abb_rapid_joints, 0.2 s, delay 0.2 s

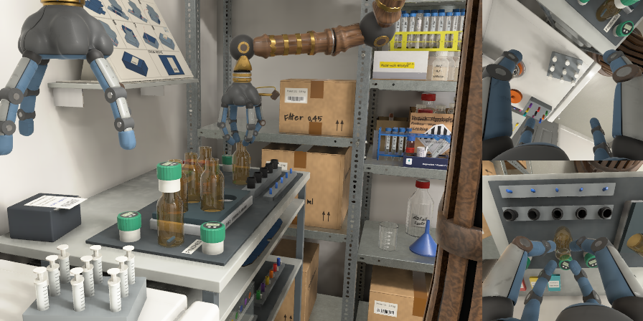R joints 65 50 -100 95 49 -85 -19, 616 -321 155, 0 0 -100, 59 81 0, 44, tips 0 -32 179, 32 0 179, 0 32 179, -32 0 179. L joints 94 58 -102 121 57 -97 118, 476 451 292, 0 0 -100, -1 -100 0, 195, tips 0 110 179, 110 0 179, 0 -110 179, -110 0 179. Torso joints 673. Base. Camera -71 910 398, 48 -85 -22, -87 -49 1
T_ROB_R: MoveAbsJ [65.4,50.2,-100.2,95.2,49.1,-85.3,-18.7], vmax, fine, tool0;
T_ROB_R: g_MoveTo 44.0;
T_ROB_R: Set_thumb [0.0,-31.8,178.7];
T_ROB_R: Set_index [32.0,-0.1,179.1];
T_ROB_R: Set_middle [0.3,31.9,179.1];
T_ROB_R: Set_ring [-31.7,0.2,178.9];
T_ROB_L: MoveAbsJ [94.2,57.8,-101.9,121.4,56.6,-97.3,118.0], vmax, fine, tool0;
T_ROB_L: g_MoveTo 195.4;
T_ROB_L: Set_thumb [0.0,109.7,178.8];
T_ROB_L: Set_index [109.8,0.0,178.8];
T_ROB_L: Set_middle [0.0,-109.8,178.8];
T_ROB_L: Set_ring [-109.8,0.0,178.8];
Set_torso [673.0];
Set_base [0.0,0.0,0.0];

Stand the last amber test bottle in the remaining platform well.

T_ROB_R: MoveAbsJ [65.3,49.3,-100.9,93.6,48.2,-83.7,-19.3], vmax, fine, tool0;
T_ROB_R: g_MoveTo 13.6;
T_ROB_R: Set_thumb [0.0,-17.5,175.0];
T_ROB_R: Set_index [12.3,-0.1,172.9];
T_ROB_R: Set_middle [0.3,12.6,172.9];
T_ROB_R: Set_ring [-13.1,0.2,172.6];
Set_base [0.1,0.0,0.0];
